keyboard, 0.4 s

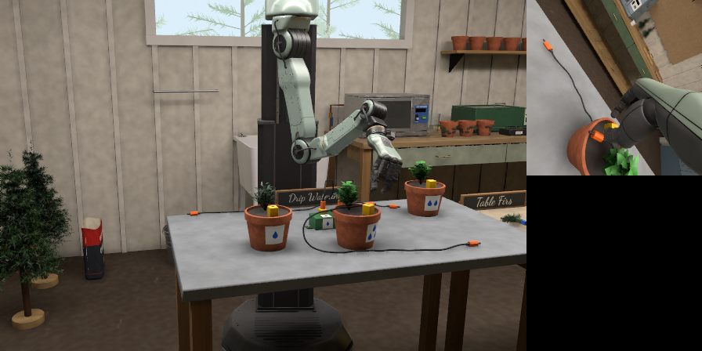R 366 360 1477, -29 95 -11, 42 2 -91, 13, tips 19 33 148, 21 78 150, 8 53 90, -13 48 80. Base. Camera 543, 0 21 98, 100 0 0

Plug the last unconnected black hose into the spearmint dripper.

> a7 w11 k8 q4 j10
